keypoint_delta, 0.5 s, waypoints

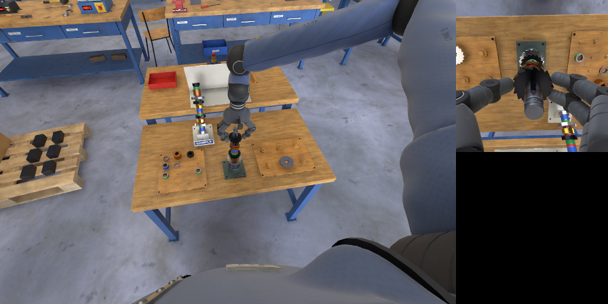R 32 665 595, -2 100 1, -100 -2 -8, 54, tips 0 -39 169, 15 37 169, -15 38 169. Base. Head -11 52. Camera 931, 0 79 61, 100 0 0

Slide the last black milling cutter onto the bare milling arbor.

R500536499484500500514500502t500509496i500493497m500493497
